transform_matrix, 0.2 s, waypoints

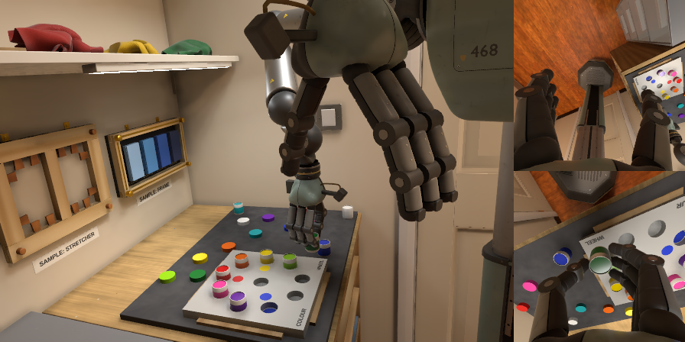R 189 -381 976, 0 1 -100, 97 24 0, 31, tips 0 -24 145, 23 22 146, 0 25 147, -23 22 146. L 485 -24 1264, 0 0 -100, 0 -100 0, 126, tips 0 76 145, 23 -74 147, 0 -74 147, -23 -74 147. Base. Camera 724 175 1357, -56 -79 -27, -80 60 -9
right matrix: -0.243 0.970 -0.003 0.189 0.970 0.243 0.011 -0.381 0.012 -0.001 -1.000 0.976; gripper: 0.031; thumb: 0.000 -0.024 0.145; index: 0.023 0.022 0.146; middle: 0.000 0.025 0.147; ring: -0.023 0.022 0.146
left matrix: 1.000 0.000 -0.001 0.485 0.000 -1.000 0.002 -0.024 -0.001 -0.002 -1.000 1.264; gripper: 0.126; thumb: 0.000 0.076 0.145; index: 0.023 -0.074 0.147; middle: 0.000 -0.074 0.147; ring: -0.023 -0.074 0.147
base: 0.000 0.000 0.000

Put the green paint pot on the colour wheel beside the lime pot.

right matrix: -0.256 0.967 -0.008 0.230 0.967 0.256 0.009 -0.367 0.011 -0.006 -1.000 0.971; gripper: 0.016; thumb: 0.000 -0.020 0.144; index: 0.023 0.020 0.146; middle: 0.000 0.019 0.146; ring: -0.023 0.020 0.146
left matrix: 1.000 0.000 -0.001 0.486 0.000 -1.000 0.001 -0.024 -0.001 -0.001 -1.000 1.264
